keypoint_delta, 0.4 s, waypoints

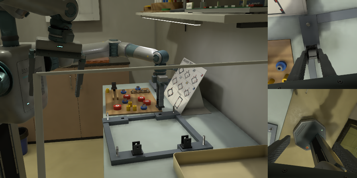R -256 239 779, -20 98 3, -91 -18 -36, 128. L 133 500 1367, -1 100 0, 20 0 -98, 33. Base. Camera 594, -1 29 96, 100 3 0

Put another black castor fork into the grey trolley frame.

R499499500 L499504501499501509503501490 B500500500
